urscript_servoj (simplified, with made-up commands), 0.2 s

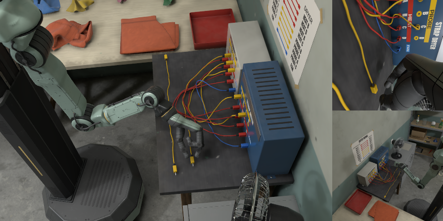R joints -4 5 118 -31 -73 -34, 615 -105 47, 18 -75 -64, 97 25 -1, 8, tips 19 37 148, 21 76 150, 8 53 90, -13 48 79. Torso joints 592. Base. Camera 713 -761 1222, -16 58 -80, 98 17 -7
servoj([-0.0634, 0.0857, 2.0679, -0.5411, -1.2716, -0.5873])
rq_move(237)
set_thumb([0.019, 0.037, 0.148])
set_index([0.021, 0.076, 0.150])
set_middle([0.008, 0.053, 0.090])
set_ring([-0.013, 0.048, 0.079])
set_torso([0.592])
set_base([0.000, 0.000, 0.0000])

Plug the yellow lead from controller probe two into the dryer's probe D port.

rq_move(238)
set_index([0.020, 0.075, 0.150])
